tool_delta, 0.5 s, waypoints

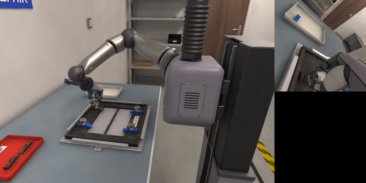R -203 413 817, 0 100 -1, 59 0 81, 12, tips 13 22 104, 13 55 105, 6 38 53, -9 36 47. Base. Camera 458, 0 40 92, 100 0 0

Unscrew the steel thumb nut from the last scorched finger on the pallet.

R500499500499500365488t501510497i502489497m500500500r500499500 B500500500
